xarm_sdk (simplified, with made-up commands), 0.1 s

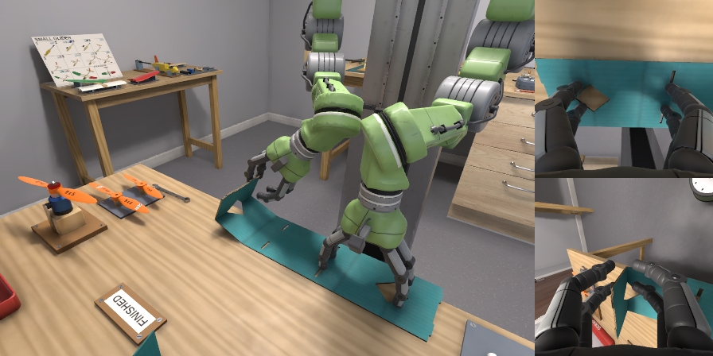R 427 -158 68, -1 -65 -76, 2 76 -65, 22, tips 18 -19 147, 18 19 147, -18 19 147, -18 -17 146. L 505 116 16, 0 0 -100, -3 -100 0, 115, tips 18 66 146, 18 -65 147, -18 -65 147, -18 66 147. Base. Camera 920 199 418, -72 -50 -48, -57 82 1
right.set_servo_cartesian([427.3, -158.4, 67.9, -139.4, 0.3, 178.5])
right.set_gripper_position(151)
right.move_thumb(18.4, -19.3, 147.1)
right.move_index(18.4, 19.1, 146.8)
right.move_middle(-18.4, 19.4, 146.8)
right.move_ring(-18.4, -17.4, 146.1)
left.set_servo_cartesian([505.2, 115.7, 16.3, -179.9, 0.0, -1.6])
left.set_gripper_position(776)
left.move_thumb(18.4, 65.8, 146.3)
left.move_index(18.4, -65.2, 146.7)
left.move_middle(-18.4, -65.2, 146.8)
left.move_ring(-18.4, 66.5, 146.8)
base.move(0.0, 0.0, 0.0)

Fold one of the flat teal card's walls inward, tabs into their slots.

right.set_servo_cartesian([428.6, -127.2, 85.4, -147.3, 0.0, 178.6])
right.move_index(18.4, 19.4, 146.9)
right.move_middle(-18.4, 19.4, 146.9)
right.move_ring(-18.4, -13.0, 144.8)
left.set_servo_cartesian([503.4, 116.7, 8.2, -178.8, 0.0, -1.6])
left.set_gripper_position(768)
left.move_thumb(18.4, 65.2, 147.0)
left.move_index(18.4, -64.5, 147.2)
left.move_middle(-18.4, -64.1, 147.2)
left.move_ring(-18.4, 58.2, 149.3)
base.move(-0.1, -0.1, 0.0)
